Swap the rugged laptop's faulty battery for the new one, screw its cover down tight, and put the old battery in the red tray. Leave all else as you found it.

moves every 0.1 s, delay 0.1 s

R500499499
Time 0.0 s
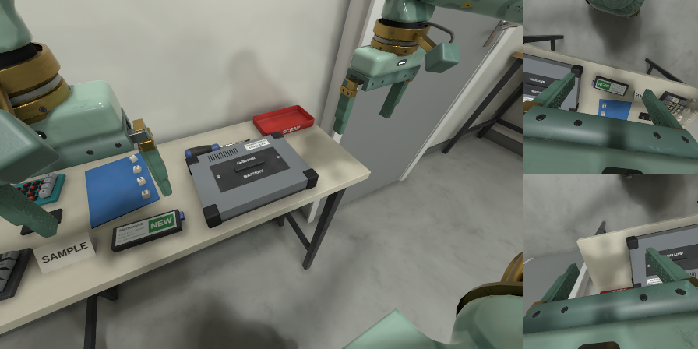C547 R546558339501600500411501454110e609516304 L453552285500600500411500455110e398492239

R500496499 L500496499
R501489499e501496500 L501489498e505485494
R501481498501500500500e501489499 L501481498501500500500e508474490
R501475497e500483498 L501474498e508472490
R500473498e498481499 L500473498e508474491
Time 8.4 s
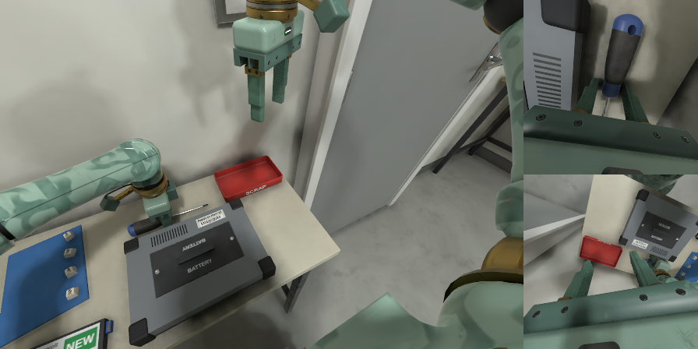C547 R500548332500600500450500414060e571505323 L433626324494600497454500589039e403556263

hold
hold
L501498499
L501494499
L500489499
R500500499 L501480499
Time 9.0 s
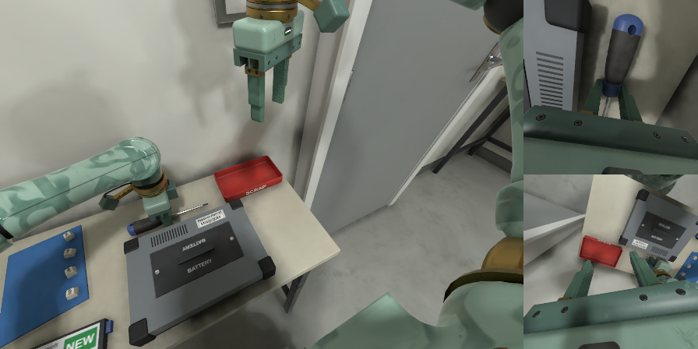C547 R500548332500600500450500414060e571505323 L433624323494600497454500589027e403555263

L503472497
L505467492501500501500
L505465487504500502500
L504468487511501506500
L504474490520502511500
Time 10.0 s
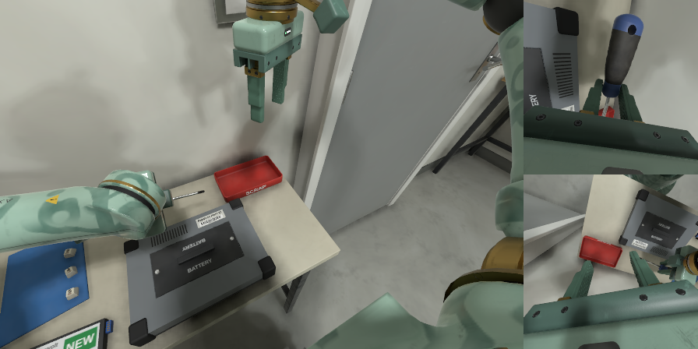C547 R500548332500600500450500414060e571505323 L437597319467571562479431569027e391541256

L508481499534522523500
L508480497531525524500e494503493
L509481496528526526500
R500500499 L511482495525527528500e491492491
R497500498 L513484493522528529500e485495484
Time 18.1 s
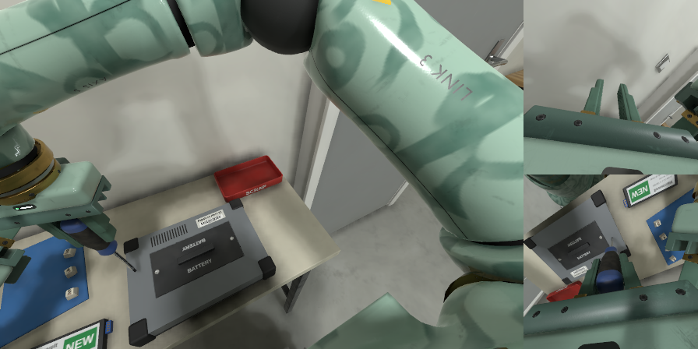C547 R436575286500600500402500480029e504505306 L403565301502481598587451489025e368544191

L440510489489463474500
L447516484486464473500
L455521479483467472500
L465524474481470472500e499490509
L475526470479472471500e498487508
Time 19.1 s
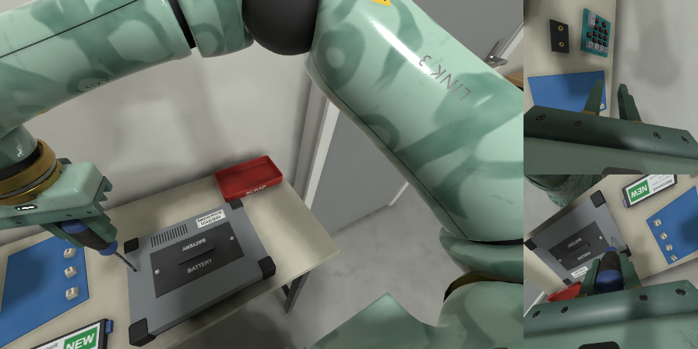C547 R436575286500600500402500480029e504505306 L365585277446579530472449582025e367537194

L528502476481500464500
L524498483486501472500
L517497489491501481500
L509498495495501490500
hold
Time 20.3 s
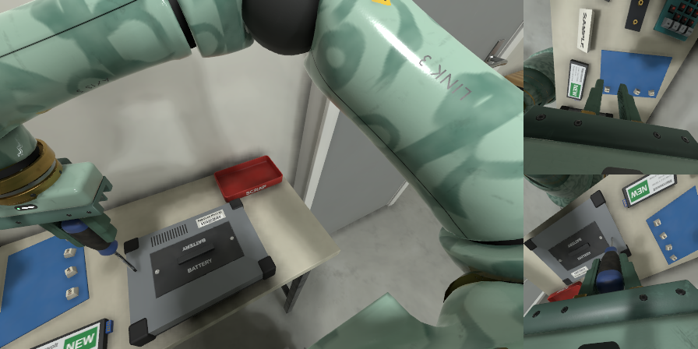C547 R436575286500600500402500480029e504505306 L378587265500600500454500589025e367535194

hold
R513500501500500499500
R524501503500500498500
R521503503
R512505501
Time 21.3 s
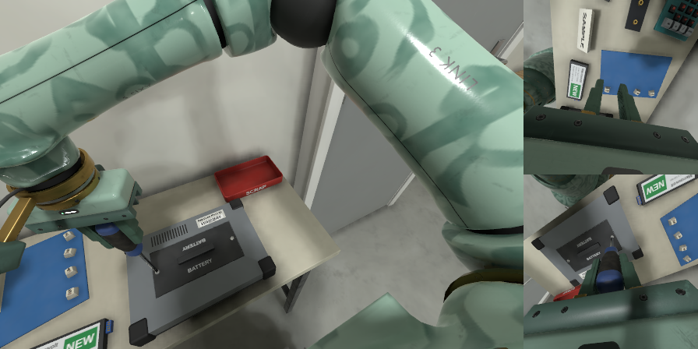C547 R444580287502600500402502480029e509505310 L378587265500600500454500589025e367535194

hold
hold
hold
R500504500500476500500
R500505500501452500500
R500505500500445500500
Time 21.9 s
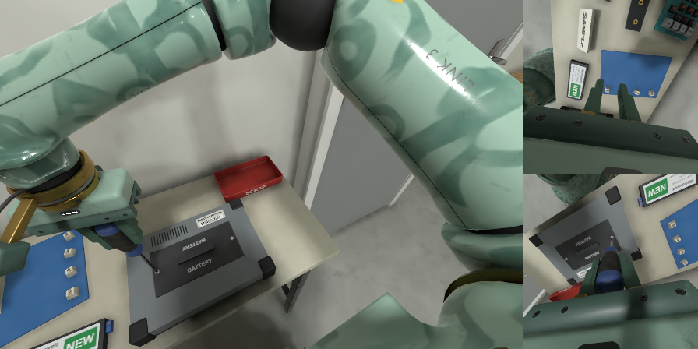C547 R444580287502600501406502466029e509507311 L378587265500600500454500589025e367535195

R500504500500444499500
R499504499500443499500
R500504499500444499500
R500504499500444500500
R500504499499444500500
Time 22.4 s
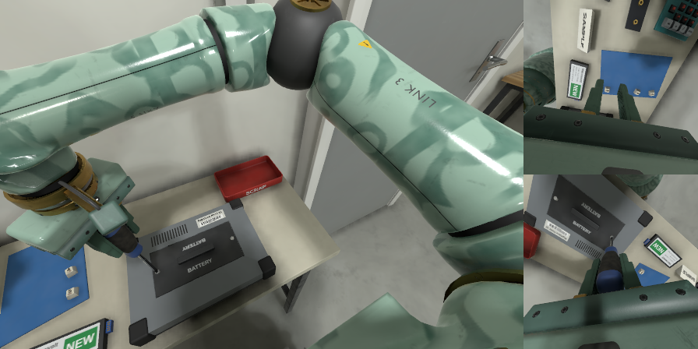C547 R444580287501600503484503401029e508519316 L378587265500600500454500589025e367535194

R500504499499443499500e500530506
R500504498499443499500e500532505
R501504498499444500500e499531503
R501503498499444500500e499530502
R501503499499443499500
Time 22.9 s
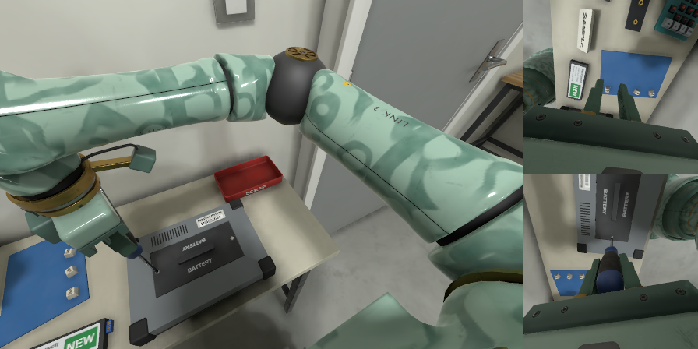C547 R443580287498600503579503438029e508533319 L378587265500600500454500589025e367535194

R501503498499443499500
R502503498499444500500e498529497
R502503498499444500500
R501503499499443499500e499519497
R501503499499443499500e500509499
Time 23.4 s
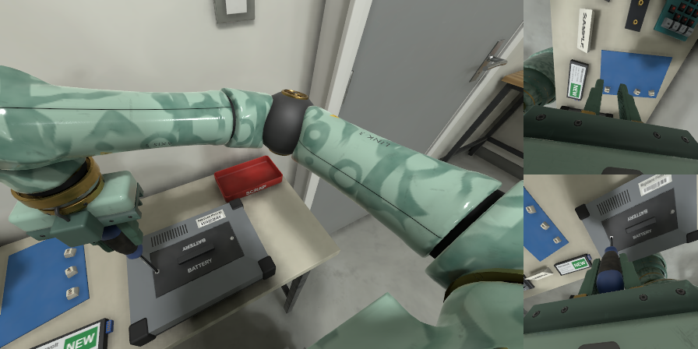C547 R444580287497600501592502539029e507546318 L378587265500600500454500589025e367535194

R501503499499444499500e501504500
R502503499499444499500e501503500
R501503499499444499500e500502500
R501503499499447498500e500500500
R501503499499467499500
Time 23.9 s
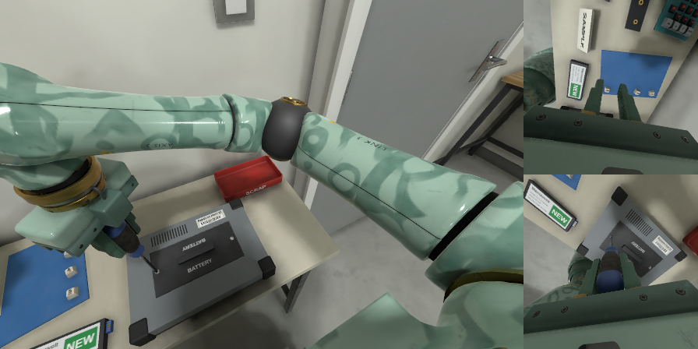C547 R444580287498600499510501600029e507547318 L378587265500600500454500589025e367535194

R501503499499488499500
hold
hold
R501499499498513499500
R501495498498528499500
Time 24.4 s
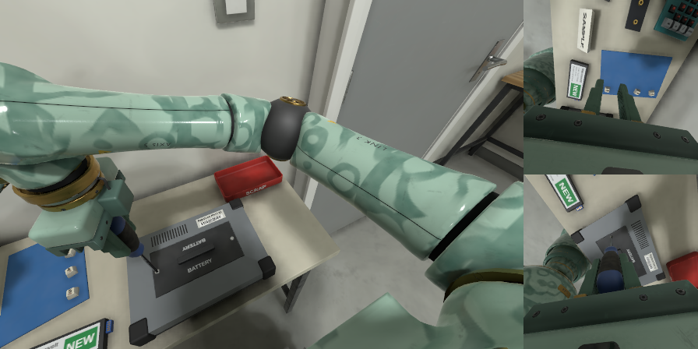C547 R444580287499600499480500598029e506547318 L378587265500600500454500589025e367535194

R501494498499543500500
R501496498499553500500
R500498500499557500500
R500499501500558500500e505477502
R500499500500558501500
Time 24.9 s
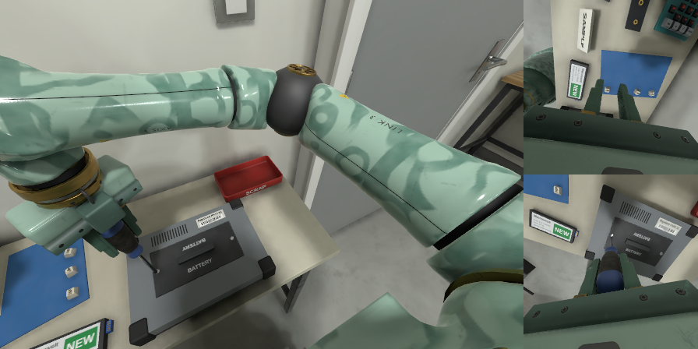C547 R444578287499600498559502581029e509535320 L378587265500600500454500589025e367535194

R500499499500558501500
R500499500500558500500
R500499500500558500500
R500499500500559500500
R500499500499558501500
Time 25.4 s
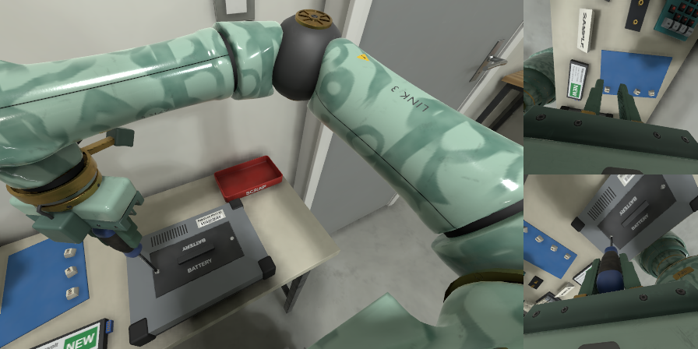C547 R444579287498600501598502482029e510521318 L378587265500600500454500589025e367535194

R500499500499558501500
R501499500500558500500
R501499500500558500500
R500499500500558501500
R500499500499558501500
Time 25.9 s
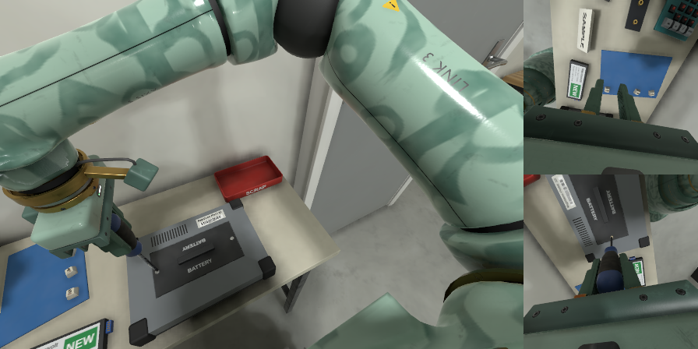C547 R444579287500600502527502404029e510506312 L378587265500600500454500589025e367535194

R500499500499558501500
R501499500500558500500e497487488
R501499500500558500500e499497497
R501499500499558500500e501503503
R501499500499554501500e500501501
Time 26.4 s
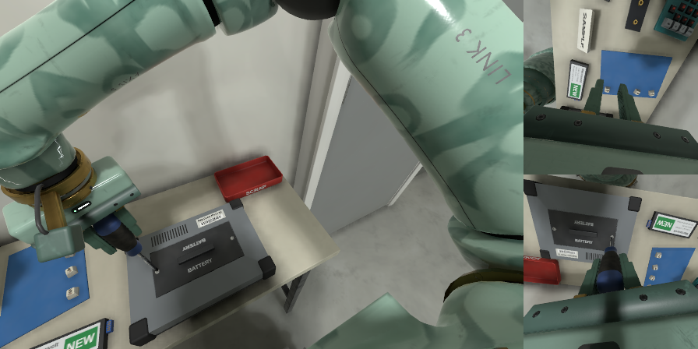C547 R444579287502600502425502434029e508498306 L378587265500600500454500589025e367535195

R501501500500533501500
R501502499500511500500
R500503499
R500505500
hold
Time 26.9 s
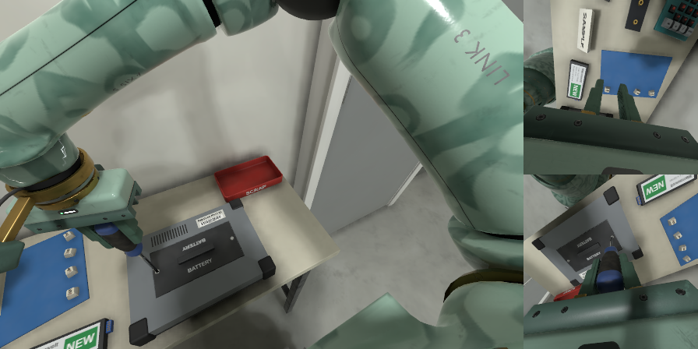C547 R444579287502600500402502480029e508498306 L378587265500600500454500589025e367535194

hold
hold
R501500500
R502494500
R501490500
R499489499
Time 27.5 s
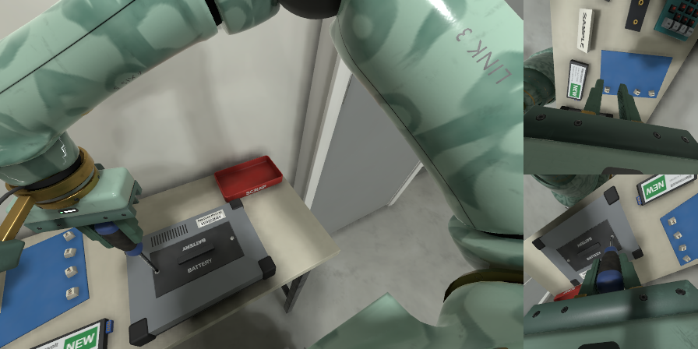C547 R444578287502600500402502480029e509498305 L378587265500600500454500589025e367535194

R493493498e495505500
R486496497e489513501
R482499497e486518501
R483501497e487517500
R490501498e492511500
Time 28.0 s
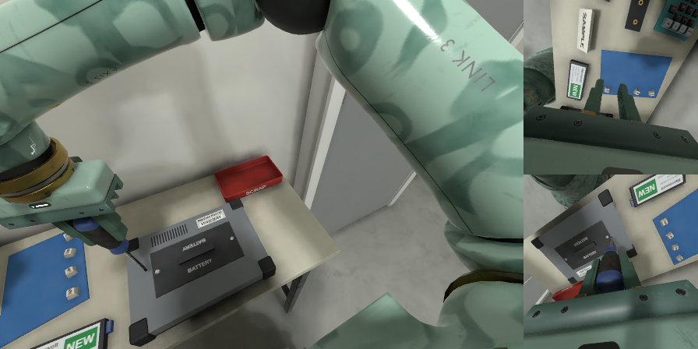C547 R439575286502600500402502480029e506502305 L378587265500600500454500589025e367535194

Re497502499
hold
hold
R512500501501500501500
R523500503
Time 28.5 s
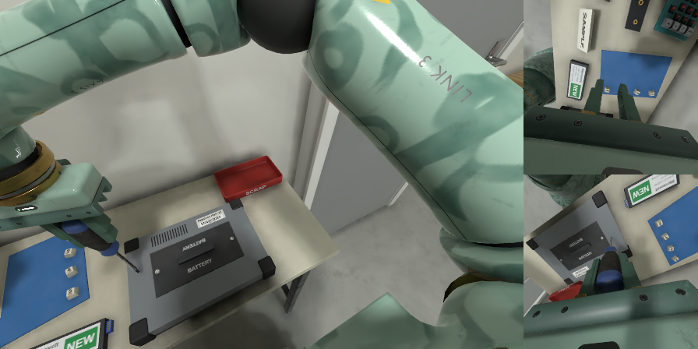C547 R436576286502600500402502480029e503504305 L378587265500600500454500589025e367535194

R521502503
R511505502
R504507501
R501507500
R501506500
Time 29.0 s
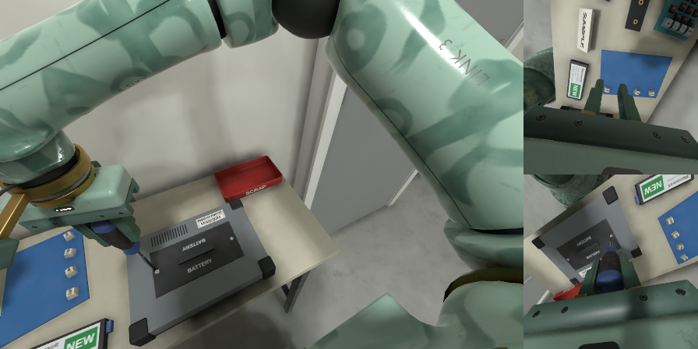C547 R444578287501600501402501480029e510503309 L378587265500600500454500589025e367535194

R501506499
hold
R500502500
R500502500500500500500
hold
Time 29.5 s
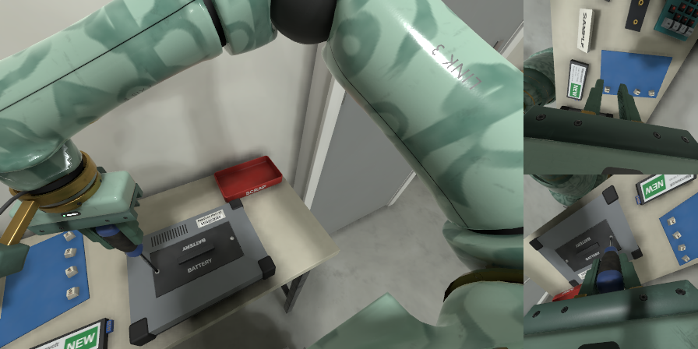C547 R444580287501600501402501480029e509504310 L378587265500600500454500589025e367535195

hold
R500502500500476500500
R500503500500453500500
R500503500500445500500
R500503499500444500500
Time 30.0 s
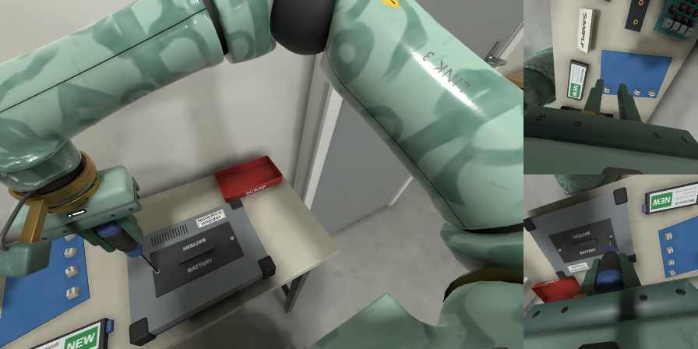C547 R444580287501600501415501448029e509508312 L378587265500600500454500589025e367535195

R500503499500443500500
R500503499500443499500
R500503499500443499500
R501503499499443500500e501531509
R501503499499444500500
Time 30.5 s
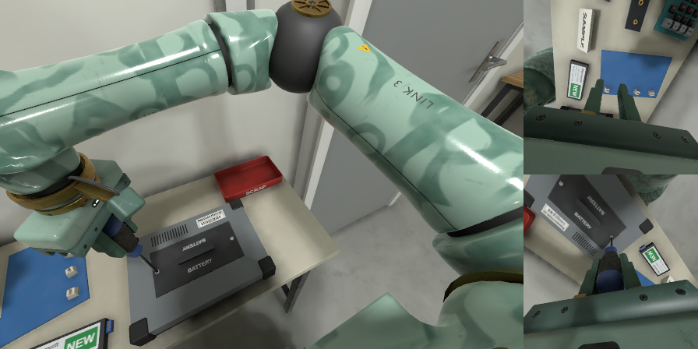C547 R443580287500600502505502400029e509520317 L378587265500600500454500589025e367535194

R501503499499444499500
R501503498499443499500
R501503498499443499500e497530501
R501503498499443499500
R502503498499443499500
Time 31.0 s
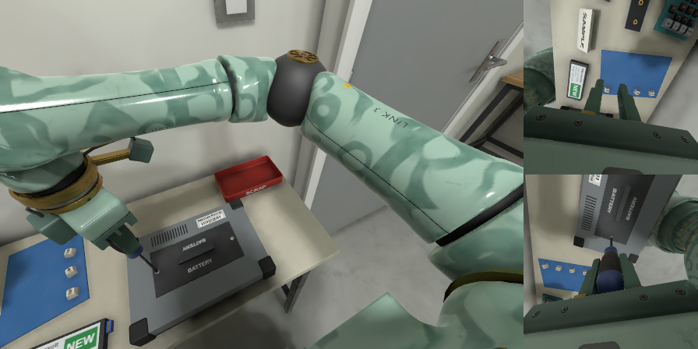C547 R444580287498600501590502456029e508534319 L378587265500600500454500589025e367535194

R502503499499444499500e497528497
R502503499499444499500
R502503499499443499500
R502503499499443499500e498509498
R501503499499443498500e500502500
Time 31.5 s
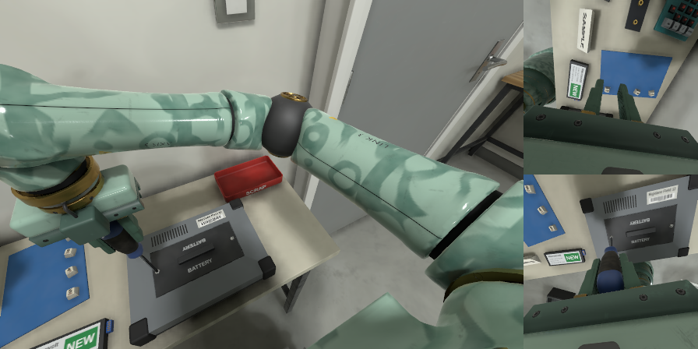C547 R444580287498600500582501558029e507546318 L378587265500600500454500589025e367535194

R501502499499443498500e500500500
R501502499499443498500e500501500
R502502500499450498500
R502498499499481499500
R501495499499515499500
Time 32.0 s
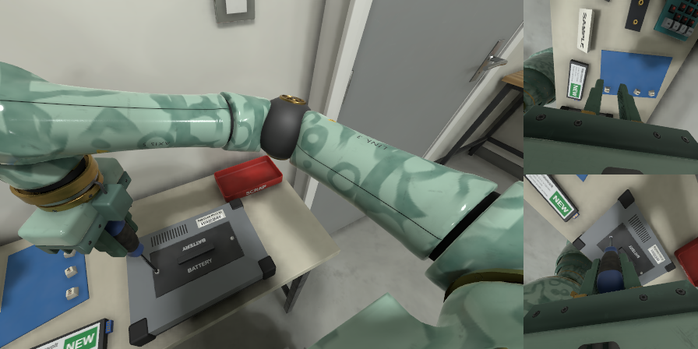C547 R444579287499600500492500600029e506547317 L378587265500600500454500589025e367535194

R501495499499539499500e503482503
R501497500499552500500e505480504
R500498500500557501500
R500499500500558501500
R500499500500558500500e505476502
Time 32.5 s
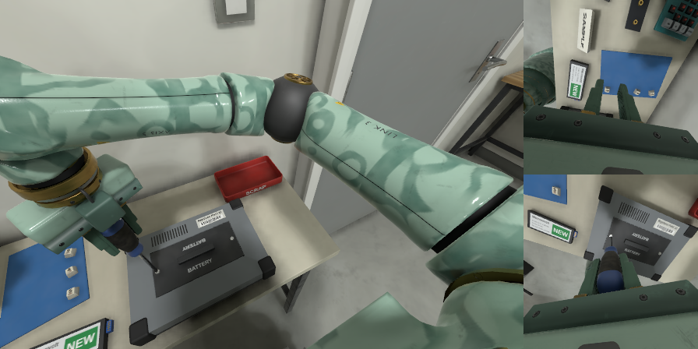C547 R444579287499600499559501581029e508538319 L378587265500600500454500589025e367535194

R500499500499558500500
R500499500500558501500
R500499500500558501500
R500499500499558500500
R500499500499558500500
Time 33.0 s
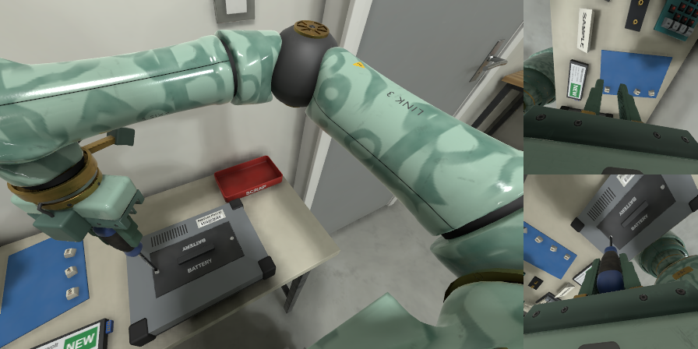C547 R444578287498600500598502482029e510523319 L378587265500600500454500589025e367535194

R500499499500558500500
R501499499500558500500
R501498500500558501500
R500498500500559501500
R500499500499558501500
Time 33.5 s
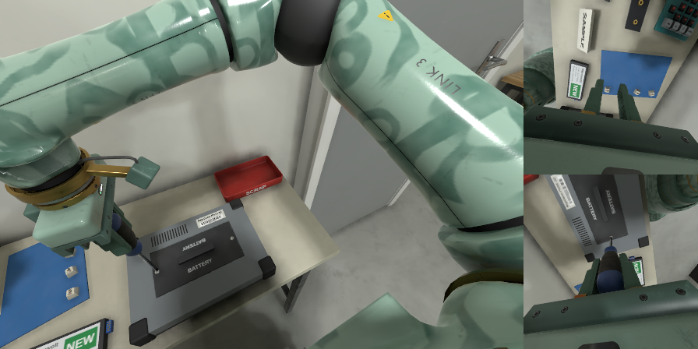C547 R444578287499600501527502404029e510509314 L378587265500600500454500589025e367535194

R500499500499558501500
R501499500500558500500
R501499500500558500500e497486487
R501499500499558501500e500496497
R501500500499554501500e500501501
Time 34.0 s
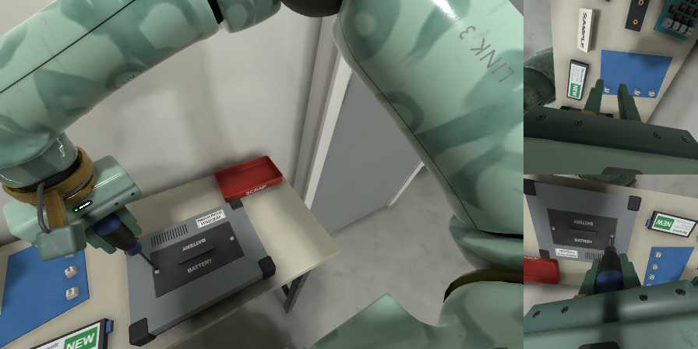C547 R444578288501600502425501434029e509497305 L378587265500600500454500589025e367535195

R501501500500533500500
R500501499500511500500
R500503499
R501505499
R501504500
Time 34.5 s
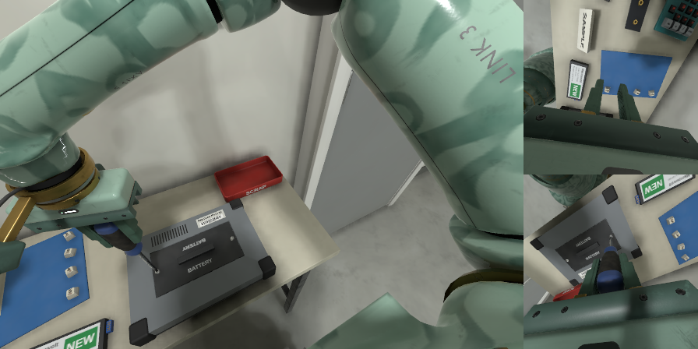C547 R444579287501600501402501480029e509498305 L378587265500600500454500589025e367535194

hold
hold
hold
R500503499500476499500
R499503499501452499500
R499503499500444499500
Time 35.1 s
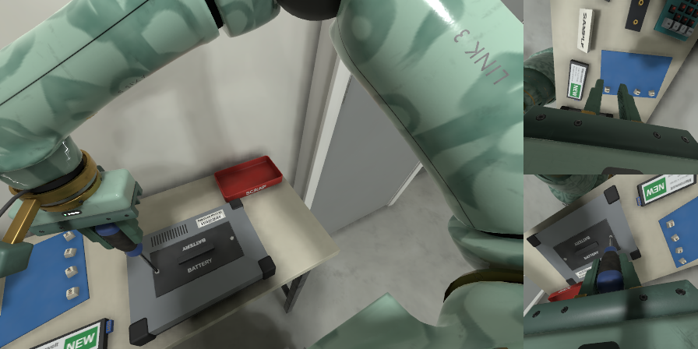C547 R444580287500600501406501466029e509500307 L378587265500600500454500589025e367535195

R500503500500444499500
R501503499500443500500
R501503499500443500500
R501503499499444499500
R500503499499443499500
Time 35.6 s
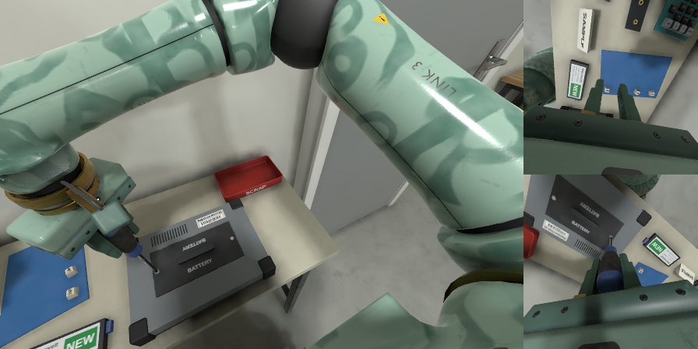C547 R443580287499600502483502401029e509512314 L378587265500600500454500589025e367535194

R501503499499443499500
R502503499499443500500
R502503499499443500500
R501503499499443499500e499530505
R501503499500443499500
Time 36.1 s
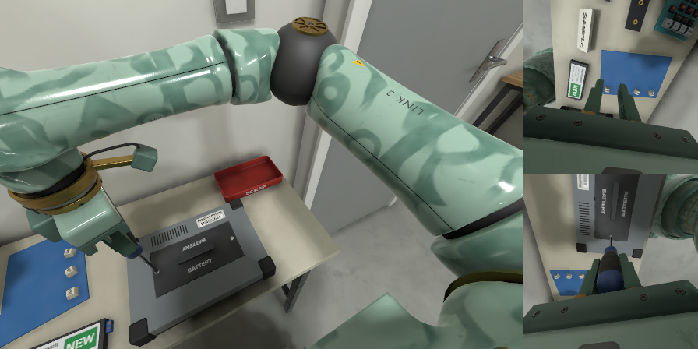C547 R444580287498600501579502438029e509525319 L378587265500600500454500589025e367535194

R502503499499443499500
R502503500499443499500e498529500
R502503500499443499500
R502503500499443499500
R502503500499443499500e496527496
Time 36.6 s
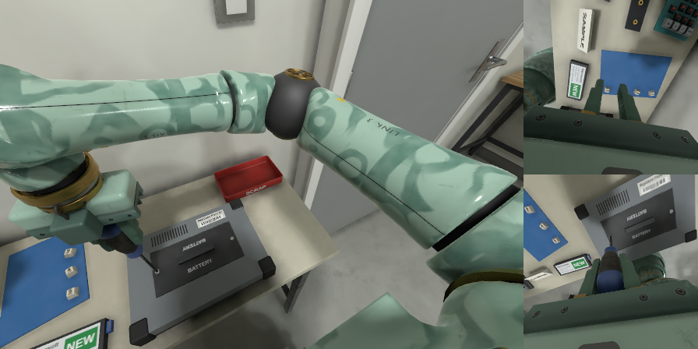C547 R444580287499600500592501539029e508539319 L378587265500600500454500589025e367535194

R501503500499443499500e496520496
R501503500499443499500e498509498
R501503500500444499500e499504499
R501502500500449499500
R501499500499480499500
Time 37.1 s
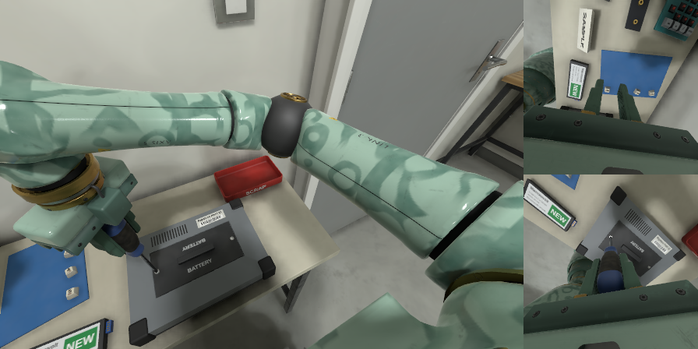C547 R444579287499600500510500600029e506546318 L378587265500600500454500589025e367535194

R501495499499515499500
R501494499499539500500e502482503
R501497499500552500500e505480504
R501499499500557501500
R500499500500558501500
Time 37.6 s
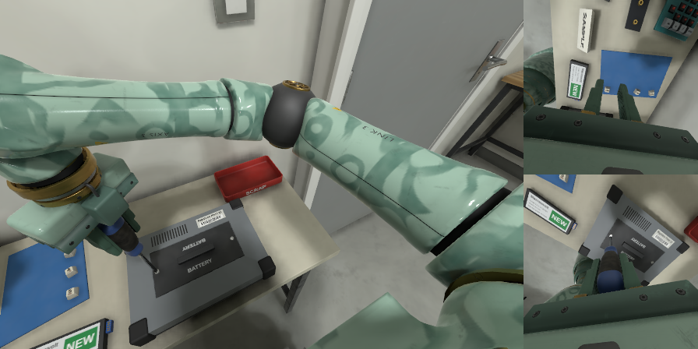C547 R444578287500600499540501592029e507540319 L378587265500600500454500589025e367535194

R500499500499558500500
R500499499499558500500e503477500
R500499499500558501500
R500499500500558501500
R500498500500558500500
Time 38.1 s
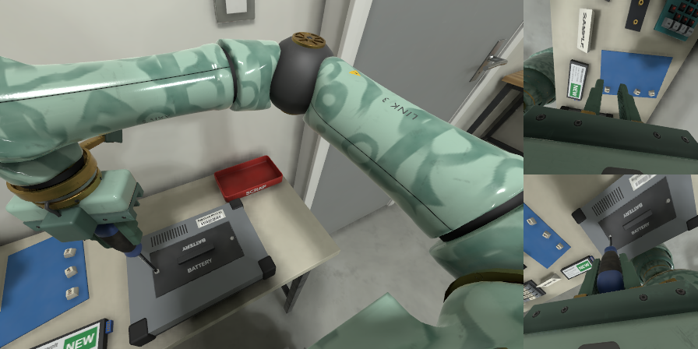C547 R444578287499600500600501504029e510526319 L378587265500600500454500589025e367535194

R500499499499558500500
R499499499499558501500
R500499500500558501500
R500499500500558500500
R500499500499558500500
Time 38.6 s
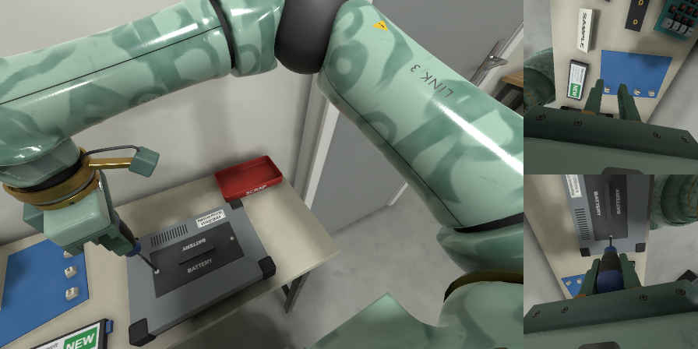C547 R444578287499600501547502412029e510511315 L378587265500600500454500589025e367535194

R500499500499558501500
R500499500500558501500
R501499501500558500500
R500499500500558500500e498489490
R500499500500558501500e499498498
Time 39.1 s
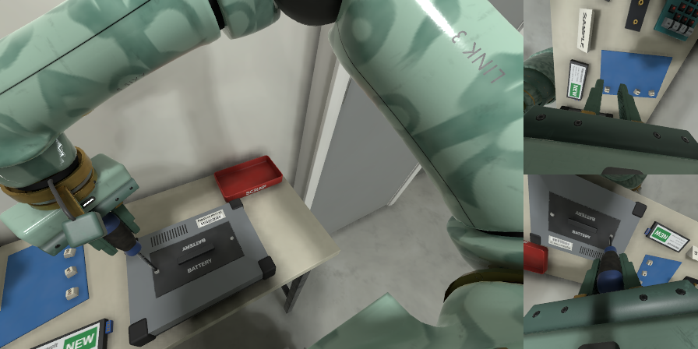C547 R444578287500600501441501419029e509498306 L378587265500600500454500589025e367535194

R501499500499554501500e500502502
R501500500499533500500
R501502500500511500500
R500504500e499505503
R500505499e499505503
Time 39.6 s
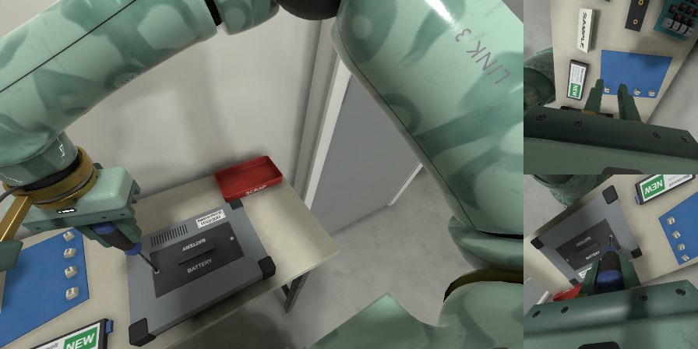C547 R444579288501600501402501480029e509498306 L378587265500600500454500589025e367535194

R501504500500500500500
hold
hold
hold
R500503500500476499500
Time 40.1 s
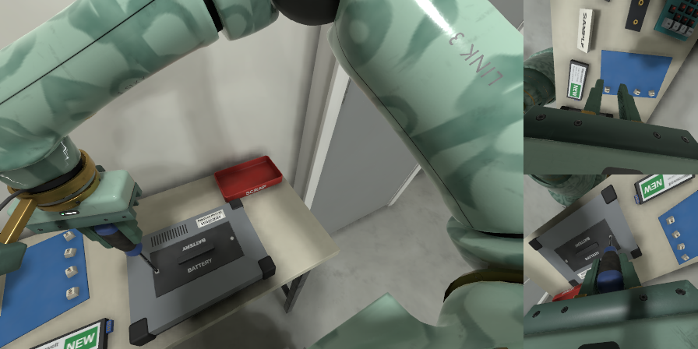C547 R443580288500600501402501481029e509499307 L378587265500600500454500589025e367535194

R499503499500452499500
R500503499500444499500
R501503499500444500500
R501503499500443500500
R501503499500443499500
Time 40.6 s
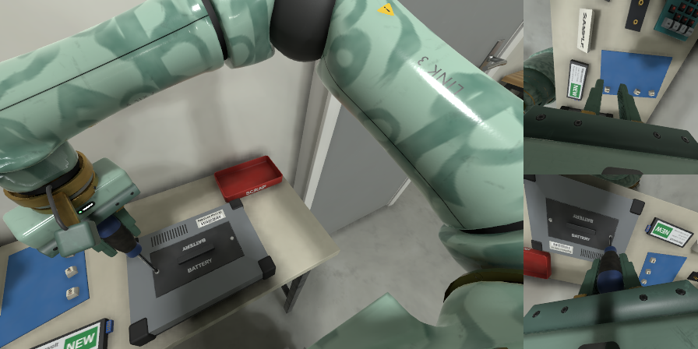C547 R443580287500600502453501412029e509509313 L378587265500600500454500589025e367535194

R501503499500443499500
R502503499500443499500
R502503500500443500500
R502503500500443499500
R502503500500443499500
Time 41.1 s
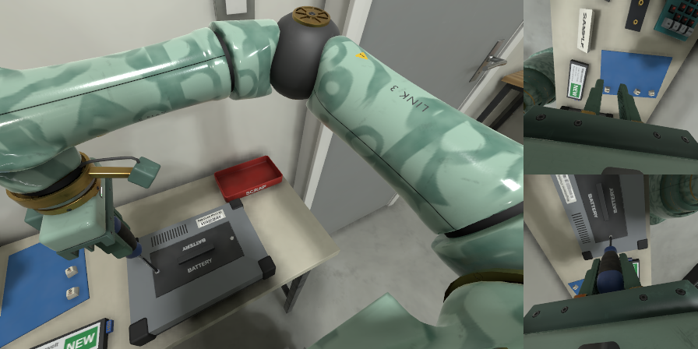C547 R444579287498600501555502417029e509522318 L378587265500600500454500589025e367535194

R502503500500443499500
R502503500500444499500e499529503
R502503500500444499500
R502503500500443499500
R502503500500443499500
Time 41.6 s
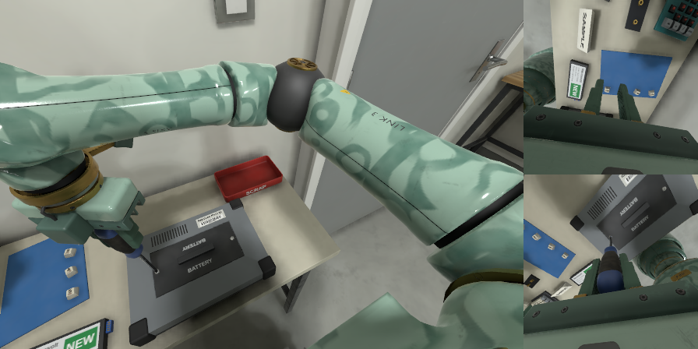C547 R444579287499600500600501508029e509535319 L378587265500600500454500589025e367535194

R502503501500443499500e496528496
R501503501499442499500
R501503501499443499500e497516497
R501503501500443499500e499506499
R501503500500443499500e499502499
